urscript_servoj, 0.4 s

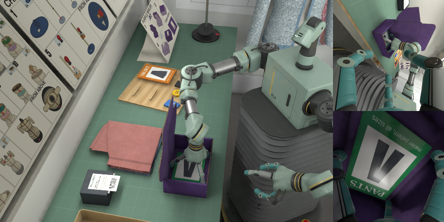R joints 86 7 -99 83 -123 97 80, 503 30 17, 1 -1 -100, -85 53 -2, 142, tips 0 -98 136, 85 49 136, -85 49 136. L joints 63 96 -57 122 -60 56 -29, 398 307 242, 40 -75 -53, 71 -11 70, 80, tips 0 48 147, 41 -24 147, -41 -24 147. Torso joints 255. Base. Camera 961 969 1286, -25 -70 -67, -93 36 -2
servoj([1.5086, 0.1173, -1.7242, 1.4546, -2.1460, 1.6868, 1.3993]) # right
rq_move(0) # right
set_thumb([0.000, -0.098, 0.136]) # right
set_index([0.085, 0.049, 0.136]) # right
set_middle([-0.085, 0.049, 0.136]) # right
servoj([1.0965, 1.6676, -0.9978, 2.1321, -1.0485, 0.9761, -0.5043]) # left
rq_move(112) # left
set_thumb([0.000, 0.048, 0.147]) # left
set_index([0.041, -0.024, 0.147]) # left
set_middle([-0.041, -0.024, 0.147]) # left
set_torso([0.255])
set_base([0.000, 0.000, 0.0000])

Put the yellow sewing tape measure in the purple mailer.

servoj([1.6646, 0.1269, -1.6731, 1.4821, -2.0521, 1.8015, 1.3472]) # right
set_middle([-0.085, 0.049, 0.137]) # right
set_base([0.000, 0.000, 0.0003])
